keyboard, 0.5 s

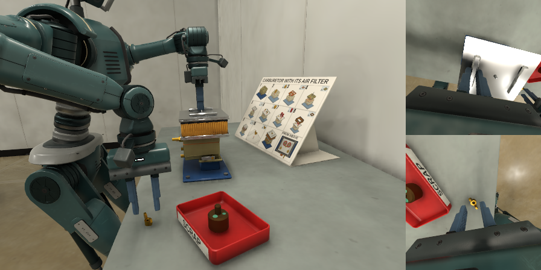R -128 251 427, 1 100 0, -97 1 -24, 30. L -13 102 766, 0 100 -1, 8 -1 -100, 13. Base. Camera 295, -1 25 97, 100 5 0

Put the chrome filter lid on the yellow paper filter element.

L> f6 x13
